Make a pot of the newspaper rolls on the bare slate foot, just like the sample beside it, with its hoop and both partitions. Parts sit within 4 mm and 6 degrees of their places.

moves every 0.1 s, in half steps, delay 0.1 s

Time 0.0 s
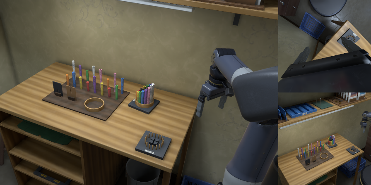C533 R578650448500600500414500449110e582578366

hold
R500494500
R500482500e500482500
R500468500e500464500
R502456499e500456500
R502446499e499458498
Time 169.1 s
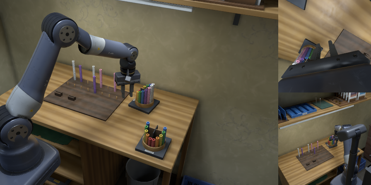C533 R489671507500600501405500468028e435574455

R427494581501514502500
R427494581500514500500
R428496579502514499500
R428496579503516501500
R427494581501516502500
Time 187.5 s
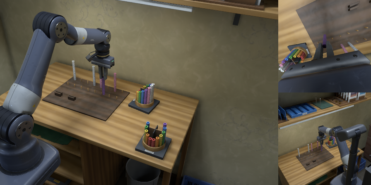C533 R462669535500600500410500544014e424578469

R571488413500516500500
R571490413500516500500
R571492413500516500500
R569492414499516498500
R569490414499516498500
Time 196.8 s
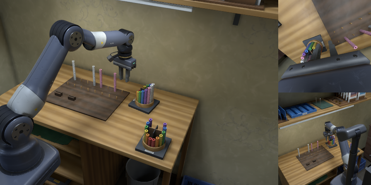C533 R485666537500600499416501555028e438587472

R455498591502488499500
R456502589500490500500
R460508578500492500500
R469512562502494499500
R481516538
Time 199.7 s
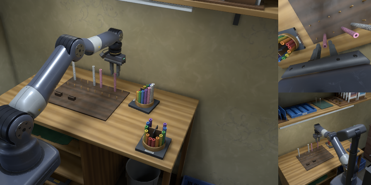C533 R474676562501600500412501547028e435605488

hold
hold
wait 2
R499490498500500500497
R500476500
R500464500
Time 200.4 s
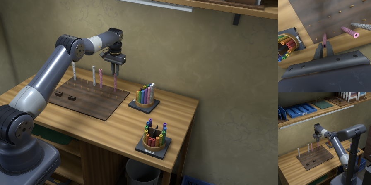C533 R474674562500600500412501547014e435605488

R499462498
R509468479500504500500
R528480446500510500500
R542486418500516500500
R550488404500520500500
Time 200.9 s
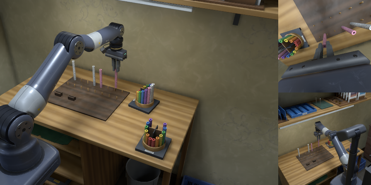C533 R478667554501600500414501552014e436595481

R551490402500522500500
R553490401500524500500
R554490398500524500500
R552490399500522500500
R550488400500522500500
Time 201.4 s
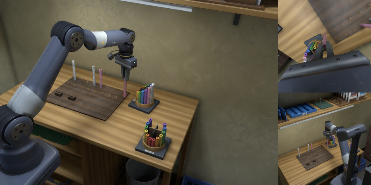C533 R492665527500600500427500569014e440582464

R551488402500522500500
R552490399498524501500
R552490399498524501500
R553490401499522498500
R552492399499522498500
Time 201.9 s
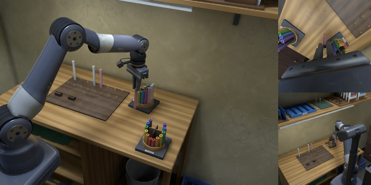C533 R506662500500600500444500583014e444577450

R550492400500522500500
R550496400500522500500
R549502407500518500500
R544508416498514501500
R531514438498508501500
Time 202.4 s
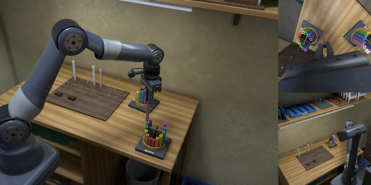C533 R520662474500600500461500592014e450576439

R515520468499504498500
R504518488499502498500
hold
R499500498
hold
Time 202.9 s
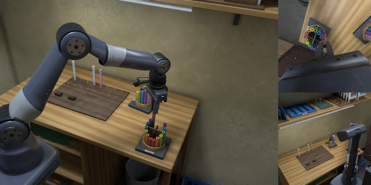C533 R524666467500600500464500593014e451577438

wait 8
R498500501
hold
hold
R497498499
hold
hold
R501502491
R500506485
R501510487
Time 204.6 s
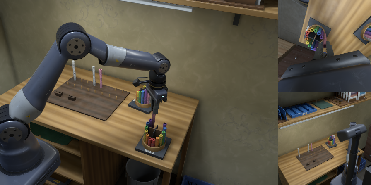C533 R524666467500600500464500593014e451577438

R500510494
R499512498
R497510499
R497506499
hold
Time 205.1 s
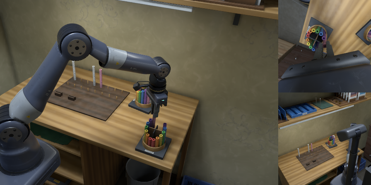C533 R524670465500600500464500593014e452577437

R500500500
hold
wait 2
R498510501
R496522501
R496522501
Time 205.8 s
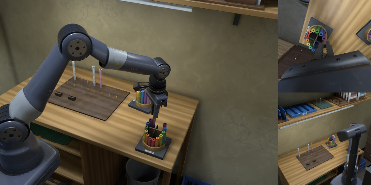C533 R524671465500600500464500593014e453578438

R498514501
hold
R499500498500500500514
hold
hold
